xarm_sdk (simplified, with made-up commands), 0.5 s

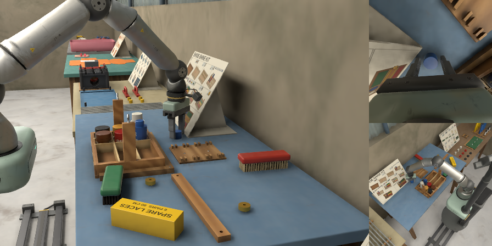R 609 206 19, 0 0 -100, -71 -70 0, 52. Base. Camera 286 -1065 441, 26 92 -28, 96 -27 0
arm.set_servo_cartesian([609.1, 205.9, 18.6, 180.0, -0.1, -45.2])
arm.set_gripper_position(401)
base.move(0.0, 0.0, 0.0)

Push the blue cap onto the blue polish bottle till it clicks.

arm.set_servo_cartesian([609.5, 206.6, 18.1, 180.0, -0.1, -45.2])
arm.set_gripper_position(92)
base.move(0.0, 0.1, 0.0)
